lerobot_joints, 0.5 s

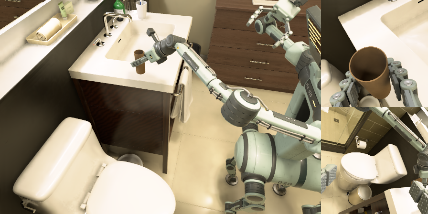R joints 86 64 -12 136 -64 85 5, 335 -128 1185, 54 70 -47, 83 -37 41, 116. L joints 108 7 -98 58 80 -51 -142, 817 -84 1030, 72 -29 -63, -37 -93 0, 41. Torso joints 284. Camera 537 691 1598, 15 -67 -73, -98 -22 0
{"right_j1.pos": 85.8, "right_j2.pos": 63.7, "right_j3.pos": -12.1, "right_j4.pos": 135.6, "right_j5.pos": -64.3, "right_j6.pos": 84.8, "right_j7.pos": 4.9, "right_grip.pos": 100, "left_j1.pos": 108.4, "left_j2.pos": 6.8, "left_j3.pos": -98.2, "left_j4.pos": 58.0, "left_j5.pos": 79.9, "left_j6.pos": -51.2, "left_j7.pos": -141.9, "left_grip.pos": 35, "t1.pos": 283.7}

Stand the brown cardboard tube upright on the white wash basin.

{"right_j1.pos": 85.8, "right_j2.pos": 63.6, "right_j3.pos": -12.1, "right_j4.pos": 135.6, "right_j5.pos": -64.3, "right_j6.pos": 84.7, "right_j7.pos": 4.9, "right_grip.pos": 100, "left_j1.pos": 104.4, "left_j2.pos": -1.8, "left_j3.pos": -98.5, "left_j4.pos": 48.9, "left_j5.pos": 80.1, "left_j6.pos": -47.1, "left_j7.pos": -145.7, "left_grip.pos": 33, "t1.pos": 283.8}
